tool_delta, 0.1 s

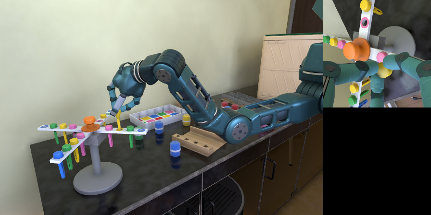R -150 203 615, -52 78 35, 65 63 -44, 12, tips 0 -7 146, 16 9 151, -16 9 151. Base. Camera 475, -1 32 95, 100 4 0

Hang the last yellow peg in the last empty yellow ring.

R501500500500500500488t500500501i484491491m514492492 B500500500
